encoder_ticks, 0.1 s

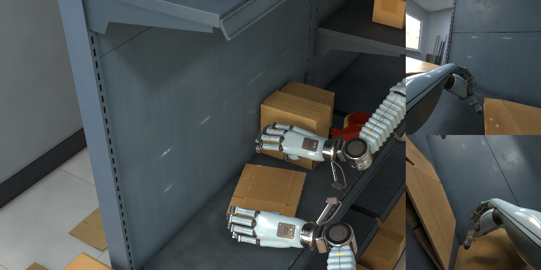R joints 87 56 -99 112 -13 -67 84, 666 -90 66, 63 -32 -71, 75 48 45, 70, tips 16 46 128, 25 132 127, 6 132 127, -11 133 122, -27 136 106. L joints 28 50 -40 128 -25 -72 126, 585 162 57, 65 -49 -58, -73 -61 -30, 69, tips 16 -46 128, 25 -132 127, 6 -132 127, -11 -133 122, -27 -136 106. Torso joints 323. Camera -16 1122 1124, 50 -64 -58, -81 -58 -5
3038,2689,917,3328,1897,1286,3008,70,16,46,128,25,132,127,6,132,127,-11,133,122,-27,136,106,2361,2621,1593,3501,1758,1234,3481,69,16,-46,128,25,-132,127,6,-132,127,-11,-133,122,-27,-136,106,323

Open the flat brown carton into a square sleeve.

3033,2687,917,3325,1891,1286,3010,70,16,46,128,25,133,127,6,132,127,-11,133,122,-27,136,107,2359,2617,1591,3495,1752,1239,3484,70,16,-46,128,25,-132,127,6,-132,127,-11,-133,122,-27,-135,106,323
